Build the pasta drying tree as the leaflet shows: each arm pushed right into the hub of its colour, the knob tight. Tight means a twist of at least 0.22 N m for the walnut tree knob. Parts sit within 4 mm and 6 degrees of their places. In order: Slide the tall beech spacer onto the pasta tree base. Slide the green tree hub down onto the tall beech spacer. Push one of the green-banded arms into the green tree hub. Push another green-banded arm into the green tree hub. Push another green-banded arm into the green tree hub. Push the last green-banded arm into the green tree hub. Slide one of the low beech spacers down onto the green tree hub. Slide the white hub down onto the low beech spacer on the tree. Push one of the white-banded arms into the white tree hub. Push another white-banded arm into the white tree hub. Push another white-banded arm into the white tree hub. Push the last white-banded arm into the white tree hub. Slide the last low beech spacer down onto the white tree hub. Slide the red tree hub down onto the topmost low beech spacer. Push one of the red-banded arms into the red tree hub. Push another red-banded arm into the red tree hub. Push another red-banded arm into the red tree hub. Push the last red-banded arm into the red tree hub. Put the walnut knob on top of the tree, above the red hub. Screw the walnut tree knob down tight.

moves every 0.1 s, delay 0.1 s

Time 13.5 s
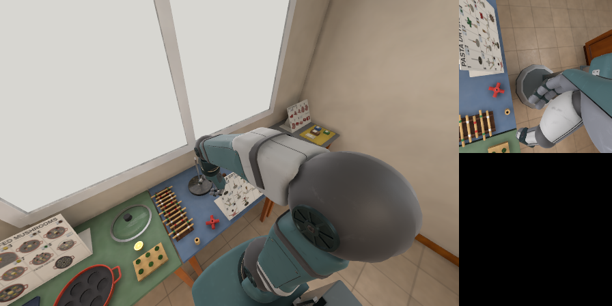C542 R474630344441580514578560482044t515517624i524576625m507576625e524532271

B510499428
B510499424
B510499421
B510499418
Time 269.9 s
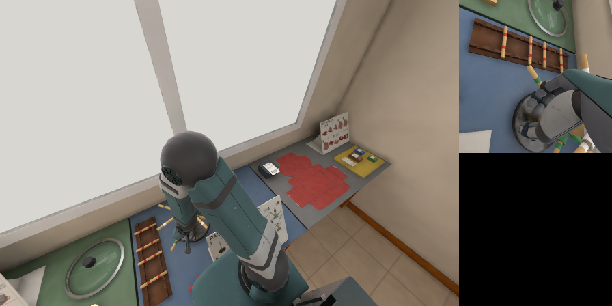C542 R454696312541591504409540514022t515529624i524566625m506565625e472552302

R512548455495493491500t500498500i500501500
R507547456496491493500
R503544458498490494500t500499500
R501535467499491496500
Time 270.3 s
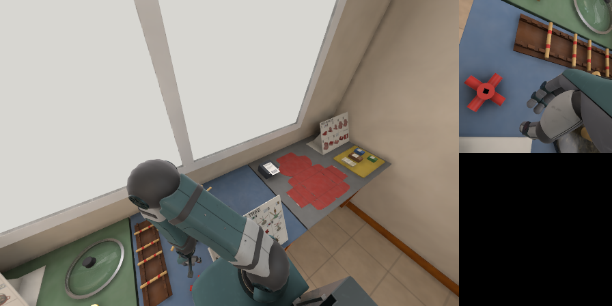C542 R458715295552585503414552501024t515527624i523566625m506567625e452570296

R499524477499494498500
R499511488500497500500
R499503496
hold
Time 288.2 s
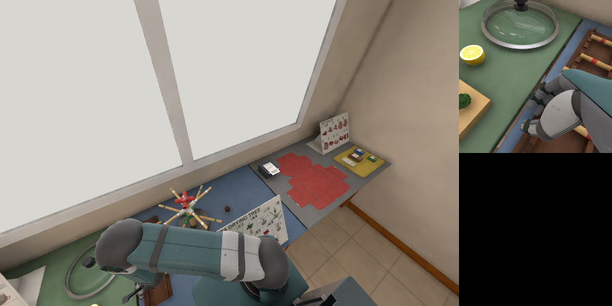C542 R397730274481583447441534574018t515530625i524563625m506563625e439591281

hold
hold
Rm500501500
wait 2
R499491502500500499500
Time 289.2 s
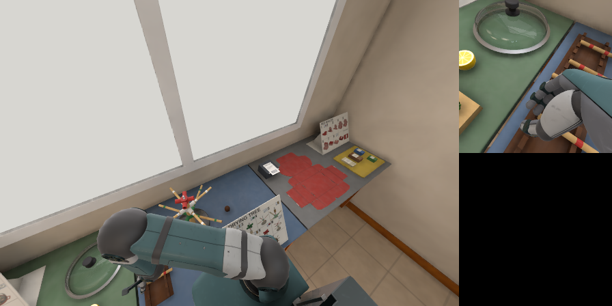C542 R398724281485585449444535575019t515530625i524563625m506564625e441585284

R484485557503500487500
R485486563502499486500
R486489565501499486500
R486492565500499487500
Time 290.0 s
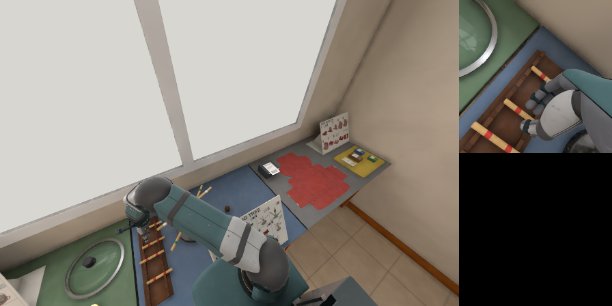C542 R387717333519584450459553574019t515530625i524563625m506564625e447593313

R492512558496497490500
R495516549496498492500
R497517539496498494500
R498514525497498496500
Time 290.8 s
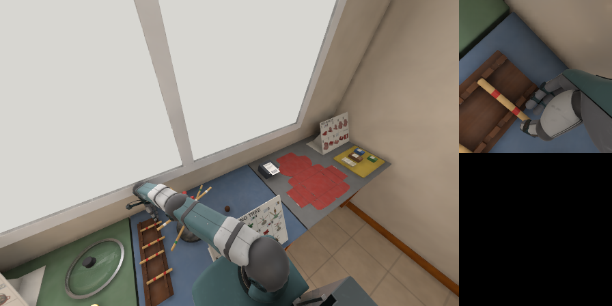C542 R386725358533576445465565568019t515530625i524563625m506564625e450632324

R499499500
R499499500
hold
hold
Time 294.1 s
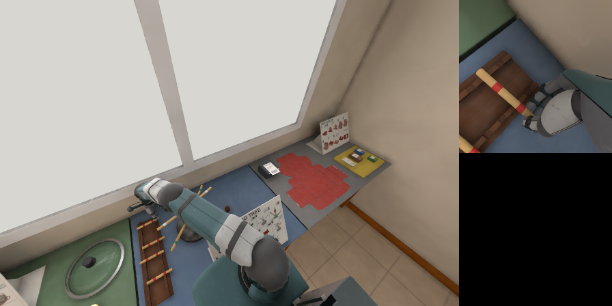C542 R386719356534582454450557565007t515536624i523559625m506559625e449611324

R498440506505470504500
R505440509505468503500
R515443514506469502500
R524449519506472501500
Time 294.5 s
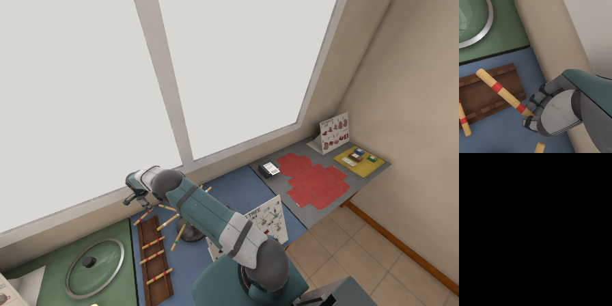C542 R387698360544586475426550544007t515536624i523559625m506559625e451595322

R530454525505476500500
R535459529505479499500
R538464532505481499500
R540468534505484499500
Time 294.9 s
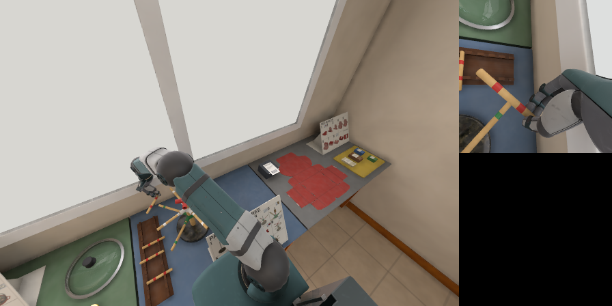C542 R402678373548588500414547518007t515536624i523559625m506559625e463574323

R542471535504486498500
R544473535503486497500
R544475532502486496500
R543476528502486496500
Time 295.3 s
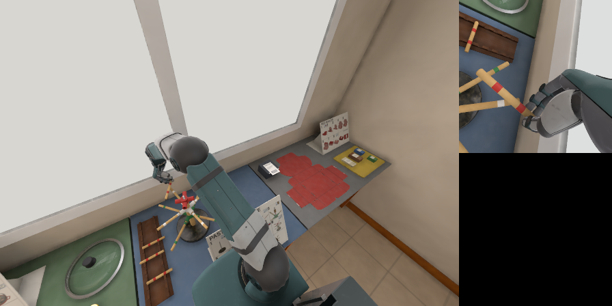C542 R418667385549586514413549505007t515536624i523559625m506559625e471567325

R536481519501486496500
R528486509500488496500
R518496498499492497500
R510504491499495498500
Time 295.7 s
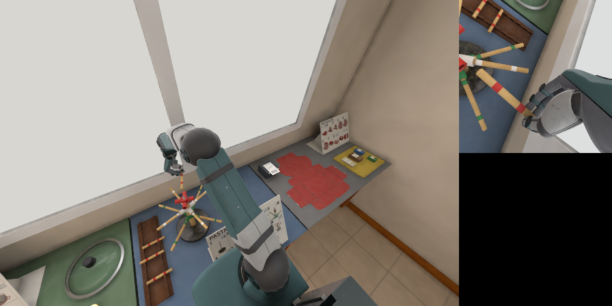C542 R432660391550583524416553489007t515536624i523559625m506559625e480560325

R504504492
hold
Rt501509497i500494498
R500501500
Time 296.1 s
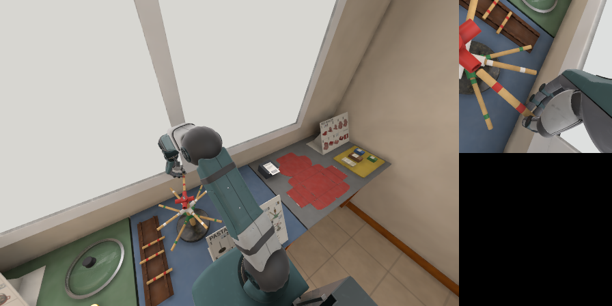C542 R433661389550583525417554487007t515536624i523559625m506559625e480559325

hold
hold
R499501499
R499501498
R499501497
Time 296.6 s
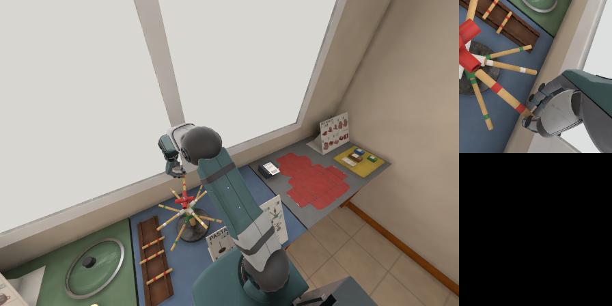C542 R433662389550583525417554487007t515536624i524558625m506558625e480559325

R500500497500499500500
R500501496
R501501496
R501500497
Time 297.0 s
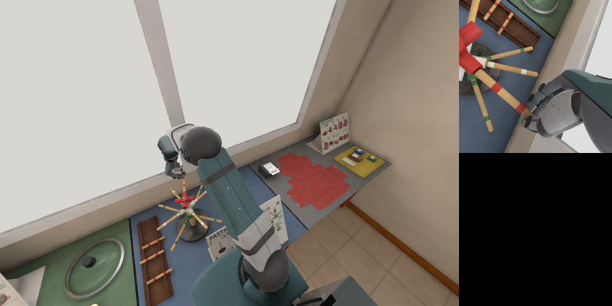C542 R432662388550583525417554486007t515536624i524558625m506558625e480558324

hold
hold
R500500500
R500500499
R500501494501499501500
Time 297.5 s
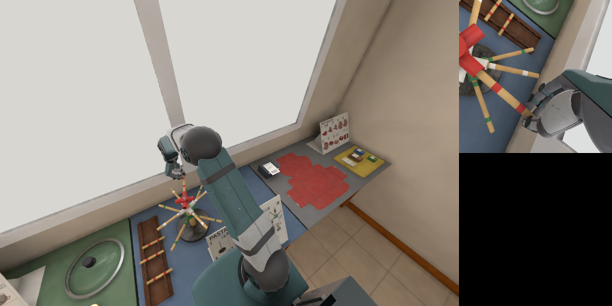C542 R433662387550583525417554486007t515536624i524558625m506558625e480558324

R501501489502499502500
R502500486502499502500
R502501485501499501500t500507498i499496499m500496498
R501501491t500502500i500499500m500499500
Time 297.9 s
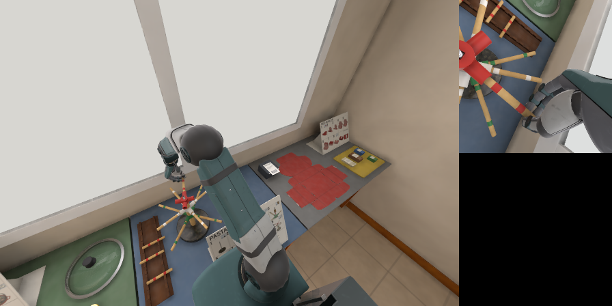C542 R433663382548583528416552486007t515536624i524558625m506558625e481555320

Rt500499500i500501500m500501500
R500500499t500497500i500503500m500503500
Rt500497500i500504500m500504500
hold
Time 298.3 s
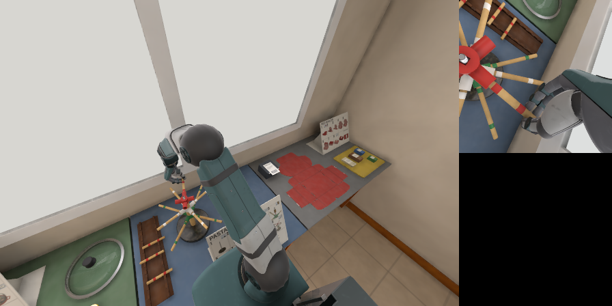C542 R433663381548583528416552486013t515533624i524561625m506561625e481554320

Rt500498500m500502500
Rt500498500
Ri500501500
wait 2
R497499512500501500500
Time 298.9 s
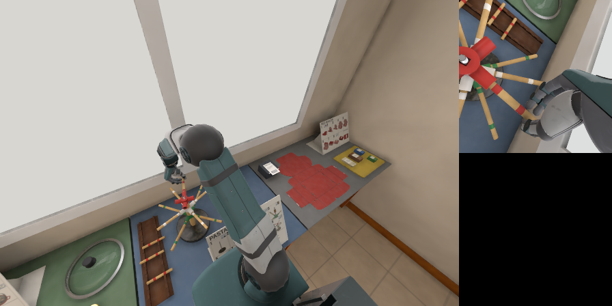C542 R433663381548583528416552486018t515530624i524563625m506563625e481554320

R493497523500502500500
R488497523499504500500
R483498513499506501500
R473502496498510502500
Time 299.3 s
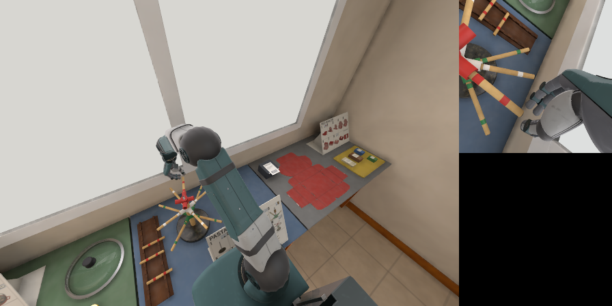C542 R430662388549584525416553489018t515530624i524563625m506563625e479558323

R466509480497515503500
R467520466497518504500
R474529457497520505500
R481536452497520505500
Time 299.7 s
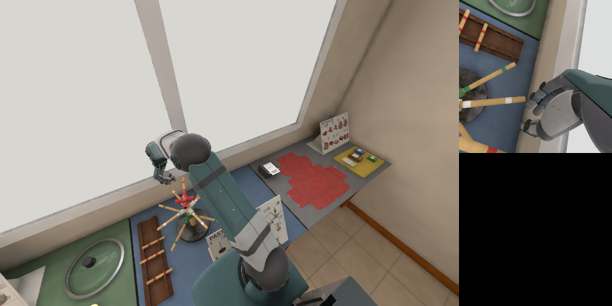C542 R417667379549586511413549506018t515530624i524563625m506563625e473563323

R485539451497519505500
R487541453497519504500
R488542455496520504500
R488545457496521504500
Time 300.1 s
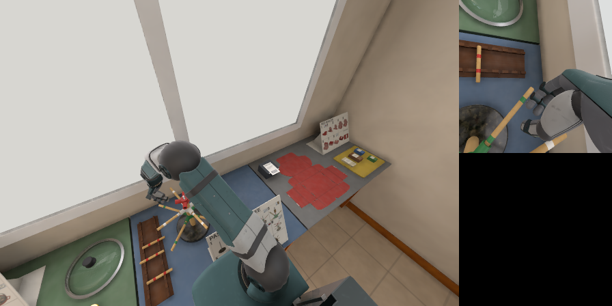C542 R410686356544590491416544531018t515530624i524563625m506563625e465566317

R487548460495523504500
R485551465494526503500
R485554470494529503500
R487554477494531502500
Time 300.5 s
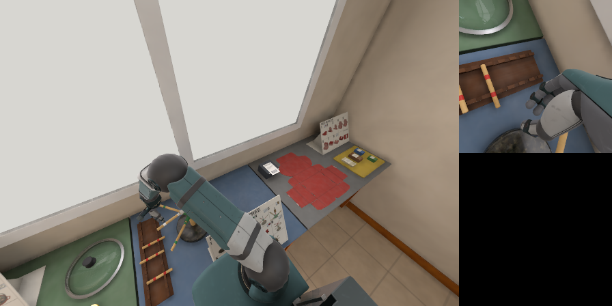C542 R405704343535590473427544553018t515530624i524563625m506563625e458573316

R490552483494531502500
R494541490495525501500
R498528494497518501500
R500514498499509501500
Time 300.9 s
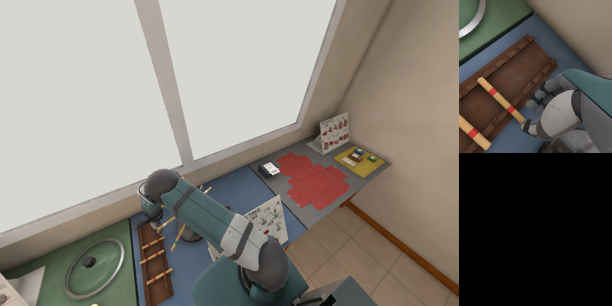C542 R400724335518587454453548574018t515530624i524563625m506563625e450590317

R501505500500503501500
hold
hold
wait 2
R501510498
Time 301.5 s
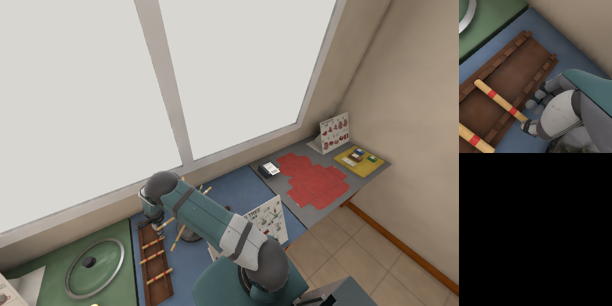C542 R400726335516587454455548575018t515530624i524563625m506563625e449591317

R501519497
R502521495
R502515495500499500500
R502508496
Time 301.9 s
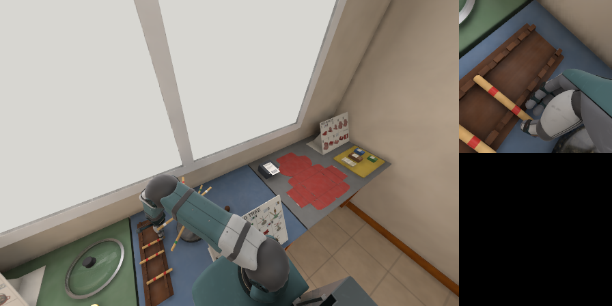C542 R401732334516587454455548575018t515530624i524563625m506563625e448597317

hold
R500501500
Rt500506500i500497501m500495500
hold
Rt500506500i500496501m500495500
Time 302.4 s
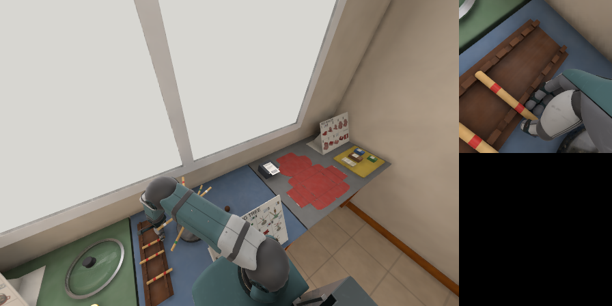C542 R401733333516587454454548575013t515533625i524561625m506561626e447597317

Ri500494500m500495500
Rt501503499i500498499m500499499
Rt501507497i499498498m500498498
R500499500t501512496i499497498m500497498
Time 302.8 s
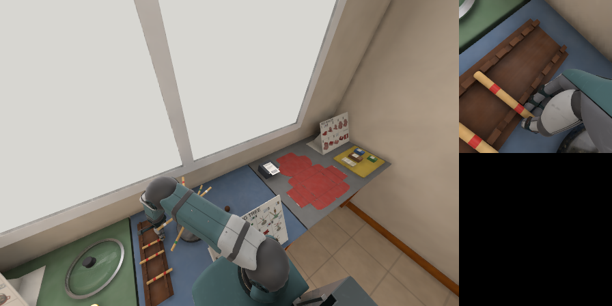C542 R401734333516587454454548575009t515534625i524558626m506558626e447598317

R500493500t501512496i499495498m500495498
R500488500t501510497
R500486500
R500488500
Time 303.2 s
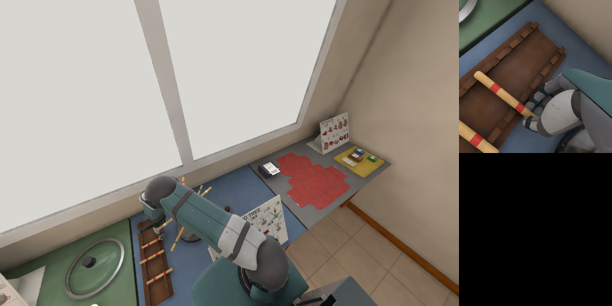C542 R401731333516587454454548575007t515536624i524558625m506558625e448594317

R500493500
hold
hold
hold
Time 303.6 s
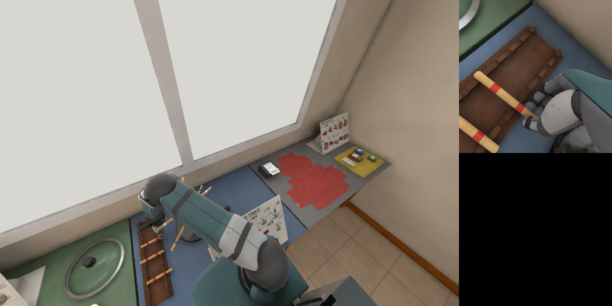C542 R401728333516587454454548575007t515536624i524558625m506558625e449593316

R502487502
R505472504500499499500
R507456507
R509447509499499498500
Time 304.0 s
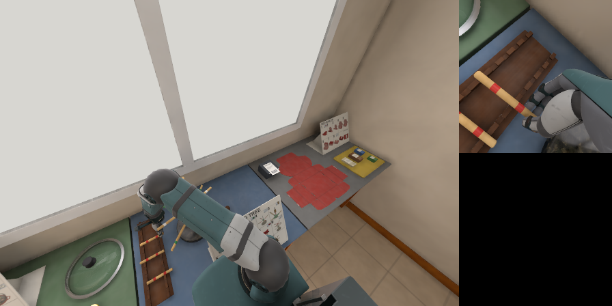C542 R403718335517587454454548574007t515536624i524558625m506558625e452584316

R509441512499499497500
R509440515498499496500
R511440518498500496500
R512441519498500496500
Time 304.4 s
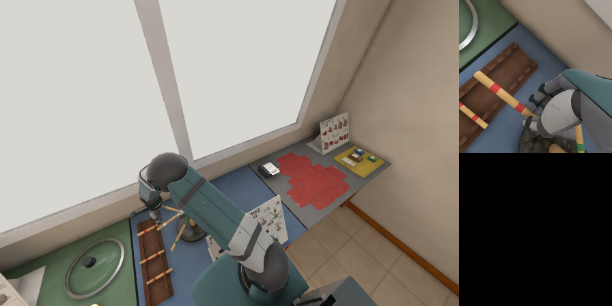C542 R406697340521586453455551573007t515536624i524558625m506558625e459571315

R516442521498501496500
R520444523498502496500
R527447524497504496500
R533451525497505496500
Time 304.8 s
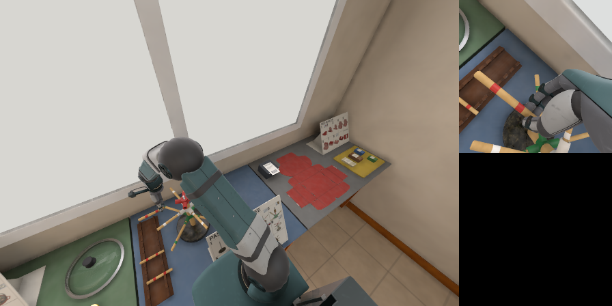C542 R415671349523583450460555573007t515536624i524558625m506558625e473556314

R540457525497506496500
R545463524497508497500
R551470523497509497500
R556477521497509497500
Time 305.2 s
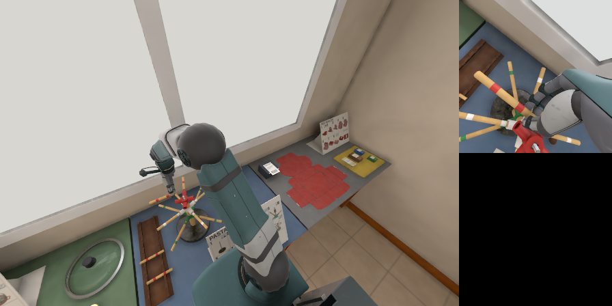C542 R433655359521581445471559575007t515536624i524558625m506558625e486548313

R560485518497510497500
R561491516497510498500
R563498513497510498500
R563504510497510498500
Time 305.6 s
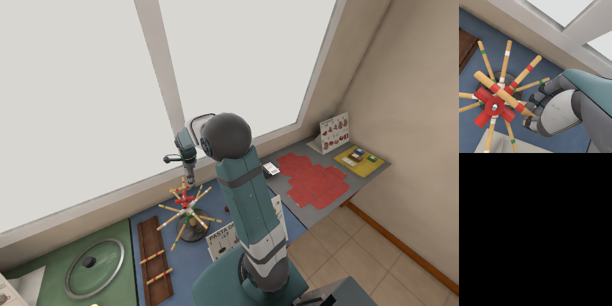C542 R458651365515578439483562576007t515536624i524558625m506558625e498543313

R560512506497508499500
R554519501496505499500
R539523496496500499500
R522524493496496499500
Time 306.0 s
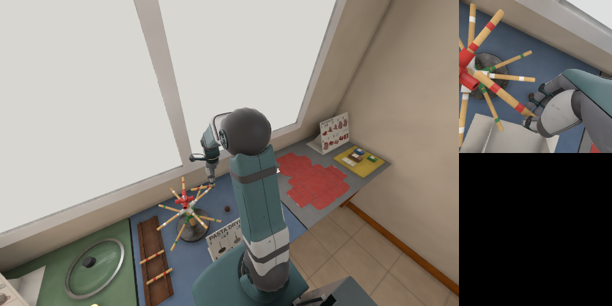C542 R478656366511575435490566575007t515536624i524558625m506558625e504542314

R503521493497495499500
R492515495498495499500
R491508497
hold
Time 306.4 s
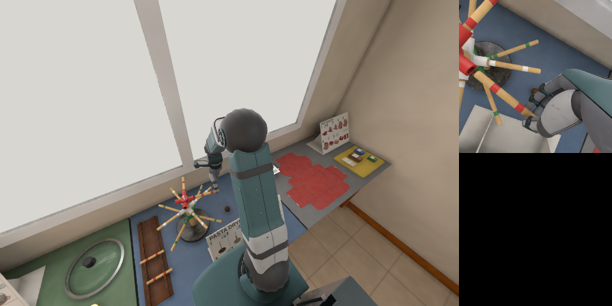C542 R480663363516573433486569571007t515536624i524558625m506558625e503545319

hold
hold
R498499500500499500500
R496499500
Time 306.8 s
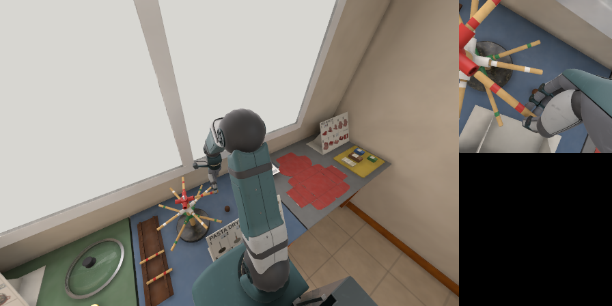C542 R479663363516573433486569571007t515536624i524558625m506558625e503545319

R495500500500498500500
R495501500
hold
R499500500
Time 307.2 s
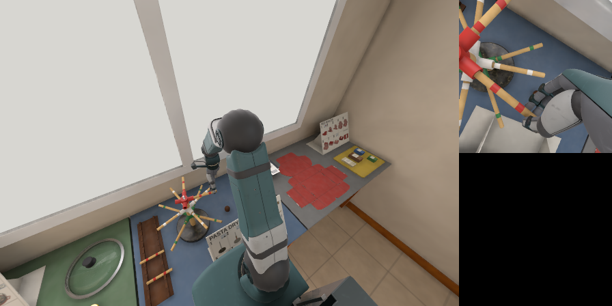C542 R477664363518573433484569571007t515536624i524558625m506558625e502545319

hold
hold
R498499498499502499500
R495499496498503499500
R492499496498502499500
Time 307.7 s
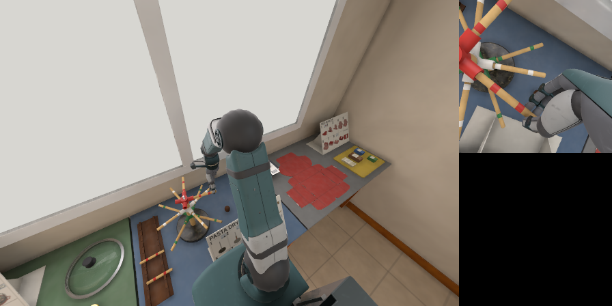C542 R476663362517572432487570570007t515536624i524558625m506558625e502545319

R490500497499500499500
R489501498499499499500
R490501499t501507498i499496499m500496498
R494500500t500503499i500499499m500499499
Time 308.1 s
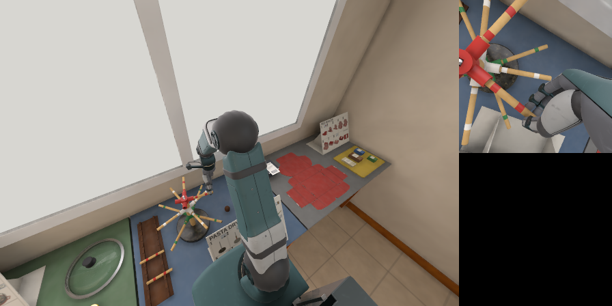C542 R472663361518570431487571569007t515536624i524559625m507558625e499546319

R498500500t500499500i500501500m500501500
Rt501497500i500503500m500503500
Rt501496500i500504500m500504500
hold
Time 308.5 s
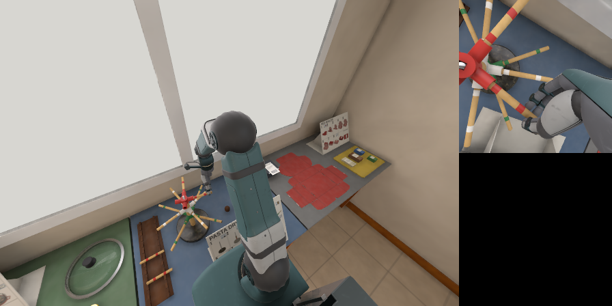C542 R471663361518570431487571569012t515533624i524561625m507560625e499546319

Rm500503500
Rt500499500
Rt500499500
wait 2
R513499504500503500500
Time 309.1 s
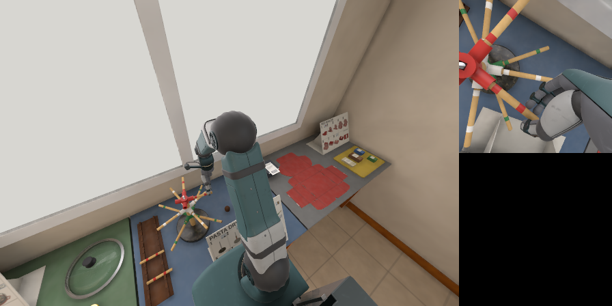C542 R471663361518570431487571569018t515531624i524563625m507564625e499546319

R524496507500506500500i499500500
R526490506500503501500
R518483501501496502500
R507476490502483503500
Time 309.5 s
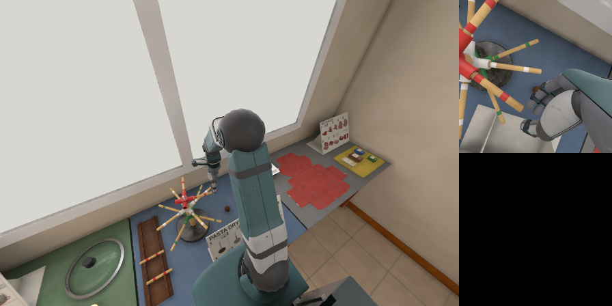C542 R479661363515571431489571570018t515530624i524563625m507564625e503545319

R499473480502470504500
R491479471501463504500
R485490466500460503500
R480500463498460502500
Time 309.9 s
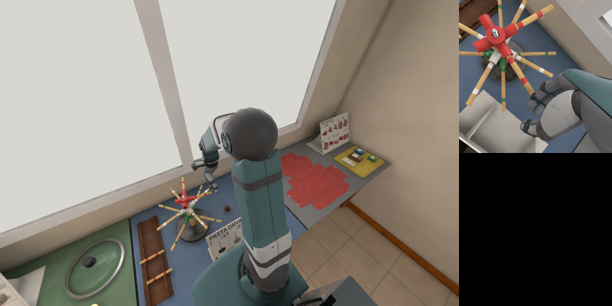C542 R478652353541574447453567557018t515530624i523563625m507564625e505538306

R477506462498460501500
R475511463497460501500
R474514463497460501500
R473517464497460501500
